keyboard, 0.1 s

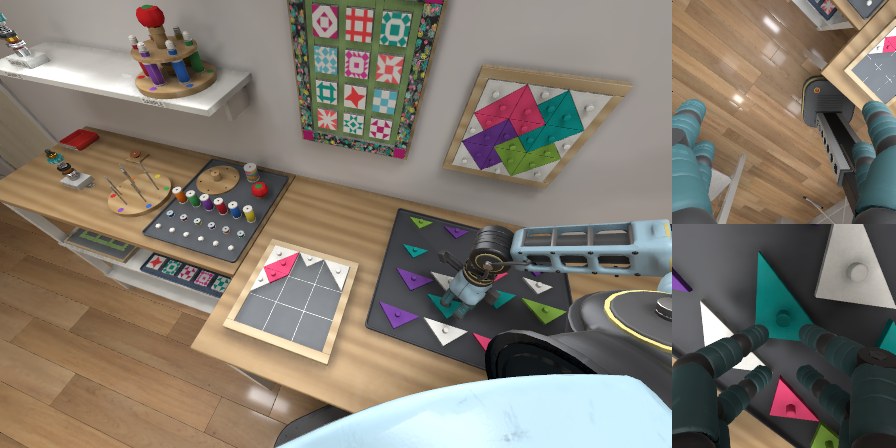R 296 634 246, 6 100 -8, 81 0 59, 21, tips 19 -19 131, 19 19 131, -19 18 130, -19 -18 130. L -515 133 175, 0 100 0, 93 0 36, 112, tips 19 66 131, 19 -66 131, -19 -66 131, -19 66 131. Base. Head -21 52. Camera 686, 0 79 61, 100 0 0

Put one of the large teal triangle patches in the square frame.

R> f4
